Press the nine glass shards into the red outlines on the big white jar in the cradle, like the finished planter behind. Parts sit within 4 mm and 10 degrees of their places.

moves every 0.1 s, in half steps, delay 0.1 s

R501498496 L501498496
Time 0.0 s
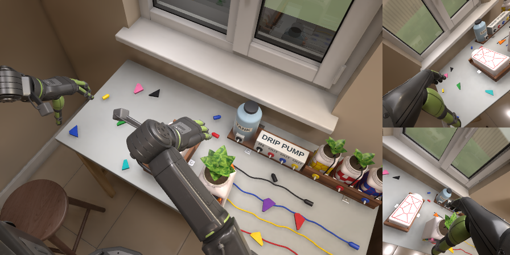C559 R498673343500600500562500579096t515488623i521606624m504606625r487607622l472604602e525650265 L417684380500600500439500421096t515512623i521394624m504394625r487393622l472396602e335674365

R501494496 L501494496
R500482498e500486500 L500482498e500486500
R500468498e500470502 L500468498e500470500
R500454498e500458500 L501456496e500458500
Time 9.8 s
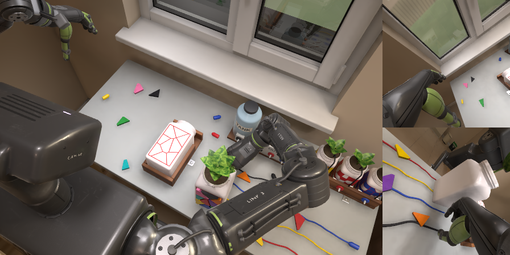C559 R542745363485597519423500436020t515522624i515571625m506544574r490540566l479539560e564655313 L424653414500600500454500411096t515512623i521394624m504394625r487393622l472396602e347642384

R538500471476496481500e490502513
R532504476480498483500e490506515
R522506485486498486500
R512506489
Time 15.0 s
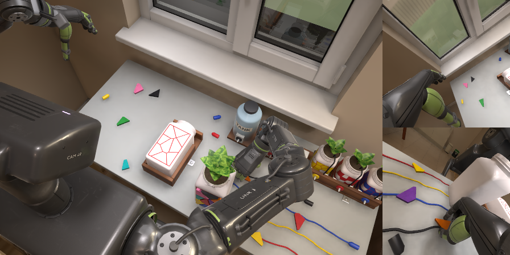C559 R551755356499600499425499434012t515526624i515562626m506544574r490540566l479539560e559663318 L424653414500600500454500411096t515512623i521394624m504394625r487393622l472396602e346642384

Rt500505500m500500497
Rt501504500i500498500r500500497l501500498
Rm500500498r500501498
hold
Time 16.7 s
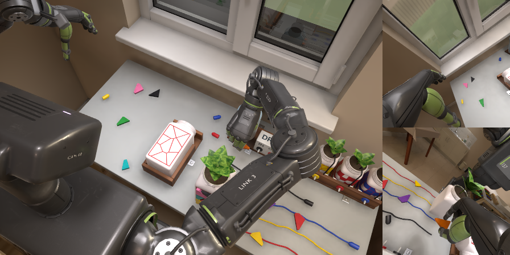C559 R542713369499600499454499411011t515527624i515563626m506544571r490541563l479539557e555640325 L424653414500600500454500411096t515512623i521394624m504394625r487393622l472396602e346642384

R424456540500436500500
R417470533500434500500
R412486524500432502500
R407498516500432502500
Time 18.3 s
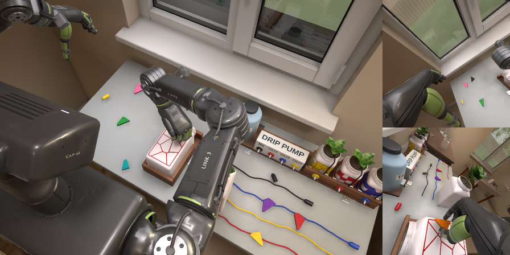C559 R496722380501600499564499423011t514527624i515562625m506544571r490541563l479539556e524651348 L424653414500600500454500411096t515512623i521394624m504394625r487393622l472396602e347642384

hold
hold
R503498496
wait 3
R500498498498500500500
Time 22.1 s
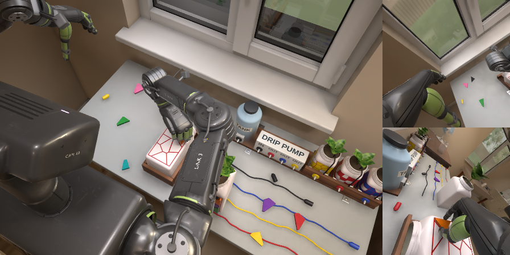C559 R497727382504599490563490423011t515528625i515563625m506544571r490541563l479539556e518658349 L424653414500600500454500411096t515512623i521394624m504394625r487393622l472396602e347642384

R501498492513498506500e528510488
R501500496e511508495
R501504496e503512496
R500502498
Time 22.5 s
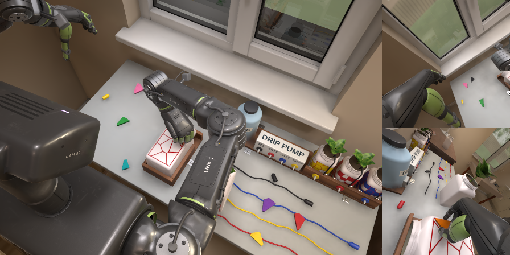C559 R497728381501600499565499424011t515528625i515563625m506544571r490541563l479539556e524660347 L424653414500600500454500411096t515512623i521394624m504394625r487393622l472396602e347642384

R500498498 L501498496
hold
hold
hold
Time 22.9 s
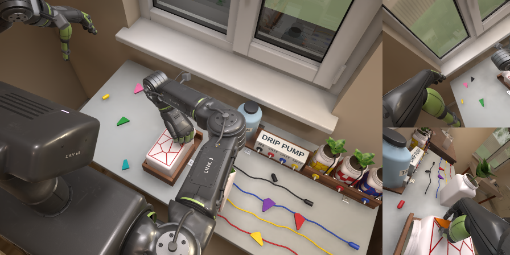C559 R497728381501600499565499424011t515528625i515564626m506544571r490541563l479539556e524660346 L424653414500600500454500411096t515512623i521394624m504394625r487393622l472396602e346642384

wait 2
Rt500502500i500498500
Rt500501500i500499500
Rt500499500i500501500
Rt500496500i500503500
Rt500496500i500504500
hold
Rt500499500
Ri500501500
hold
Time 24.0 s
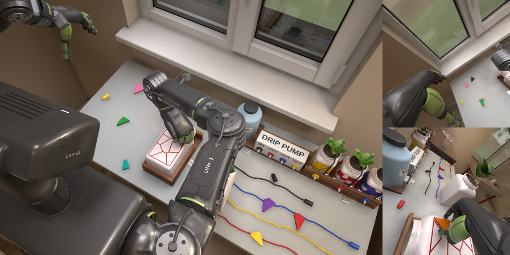C559 R497728381501600499565499424017t515524625i515568626m506544571r490541563l479539556e524660346 L424653414500600500454500411096t515512623i521394624m504394625r487393622l472396602e346642384

hold
R501496496
R501488496
R502474498m500500501r500500501l500500501
R502458498t500501500m500500502r500500502l500500502e504462503
R503448496m500500502e503446505
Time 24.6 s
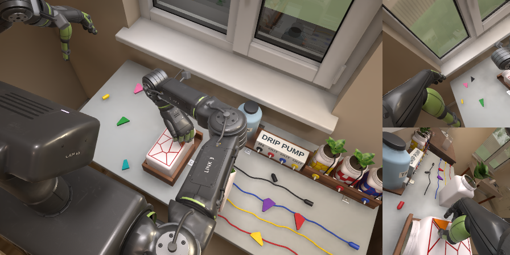C559 R497725381501600499565499424017t515524625i515568626m506544571r490541563l479539557e525659346 L424653414500600500454500411096t515512623i521394624m504394625r487393622l472396602e346642384

R501450496502500500500m500500502r500500502l500500502e499444506
R500462498502500502500m500500502e502456502
R500478498r500499501e500476500
R503492496e498494502
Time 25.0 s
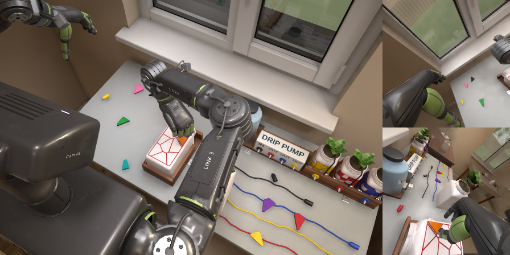C559 R497715381500600500565500424016t515525625i515568626m506544574r490541565l479539559e526648347 L424653414500600500454500411096t515512623i521394624m504394625r487393622l472396602e347642384

Re496498501
hold
hold
Ri499501500
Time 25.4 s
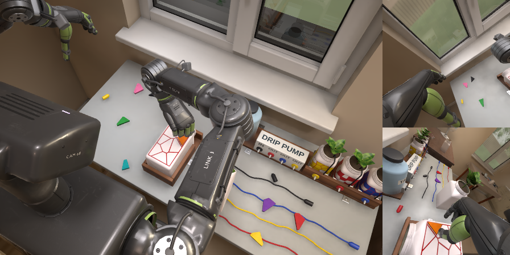C559 R497715381500600500565500424016t515525625i515568626m506544574r490540566l479539559e526647347 L424653414500600500454500411096t515512623i521394624m504394625r487393622l472396602e347642384

Rt500496501i499507501
Rt500484502i499519502
Rt500473500i500526500
Rt501469497i501525497
Ri501519496
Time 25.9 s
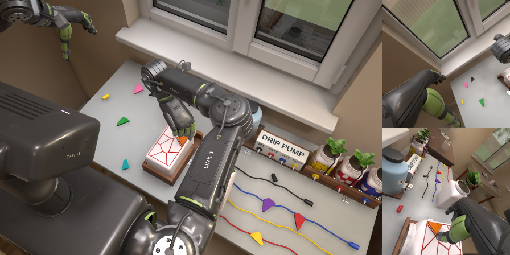C559 R497715381500600500565500424041t515510627i514587628m506544574r490540566l479539559e526647347 L424653414500600500454500411096t515512623i521394624m504394625r487393622l472396602e347642384

hold
Rt500496499
hold
R500496498t500511501i500493502
R500482498i500488502e496478499
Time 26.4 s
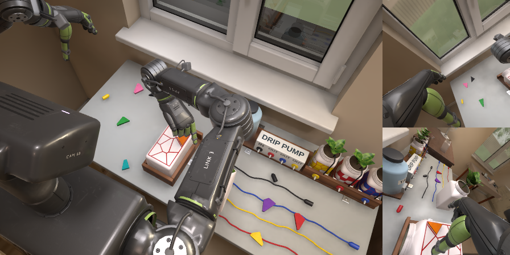C559 R497715381500600500565500424072t515488623i515606624m506544574r490540566l479539559e526647347 L424653414500600500454500411096t515512623i521394624m504394625r487393622l472396602e347642384

R503464496t500513500i500488501e494458501
R503442492500502500500t500509496i500488495e497438495
R508420489500504500500t500511489i500489489e495414489
R515402482500506500500t500512484i500488483e501402478
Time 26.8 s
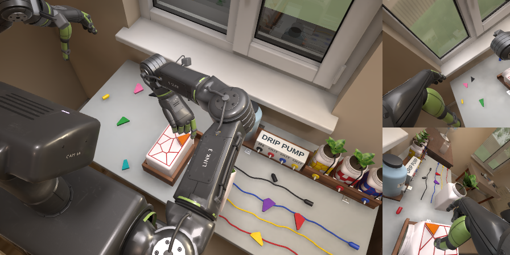C559 R497708381500600500564500423048t516504623i515590625m506544574r490540566l479539559e525639347 L424653414500600500454500411096t515512623i521394624m504394625r487393622l472396602e347642384

R522386473500510500500t501510486i501490487e509398467
R530386458500516500500t500505496i500498498e524414457
R539394449500520500500t499503499i500498500m500500499r500500499e532420446
R549406438500522500500t500502499i501498499m499500500r499500500e537426436
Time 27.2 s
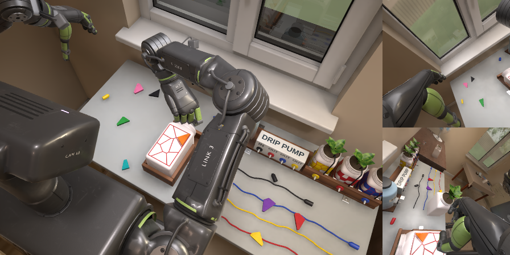C559 R501686375500600500558500419029t516517608i516577609m506544574r490540566l479539559e528618339 L424653414500600500454500411096t515512623i521394624m504394625r487393622l472396602e347642384

R558416427498526500500i501498497m500500501e542432425
R564436418498532500500t501502498i501499498m500500501r500500501e546438415
R569454410498536500500t500501499i500498499e553454410
R573474407498536500500t500505498i500493498m500500498r500501499l500500499e563478408
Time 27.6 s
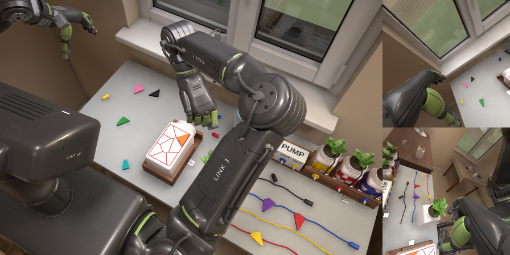C559 R513669361500600501541501409026t516519607i517575608m506544575r490540566l479539559e538602323 L424653414500600500454500411096t515512623i521394624m504394625r487393622l472396602e347642384

R575496405498536500500t500502500i500498500m500500499r500501500l501500500e569500406
R575516405500538500500t500503499i500497499m500500499r500500499e569514406 L502498498
R573534407500536500500t500498501i500501501m500500501r500500501l500500501e571534409
R568552412498534500500t500501500i500498500m500500499r500500499l500500499e568550416
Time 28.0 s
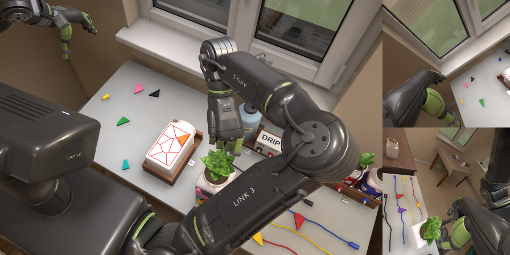C559 R528667341499600501515501401020t516522606i517571607m506544573r490541565l479539559e552600302 L424653414500600500454500411096t515512623i521394624m504394625r487393622l472396602e347642384

R563568420498532498500t500499501i499502501m500500501r500500501l500500501e557556421
R556580429498528498500e546556430
R549588434498526500500i500502500l500500501e545572435
R542596441500522500500e544590441
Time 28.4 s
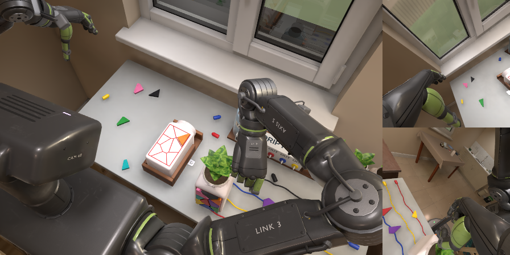C559 R542681324500600501492501400021t516522607i517572608m506544574r490540566l479539560e565612284 L424653414500600500454500411096t515512623i521394624m504394625r487393622l472396602e347642384

R539604449500520500500e538600445
R532608456500516500500e526594455
R527612463500514498500e516582468
R522614471500512498500e511574481
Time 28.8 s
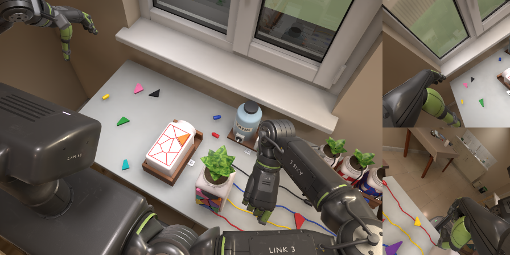C559 R550703313499600500477500403022t516522607i517573607m506544574r490540566l479539560e573632272 L424653414500600500454500411096t515512623i521394624m504394625r487393622l472396602e346642384

R517616476500510500500e507560493
R513618482502506500500e503560505 Le502498500
R508618485502504500500e500554518
R506608489500504500500e499554524
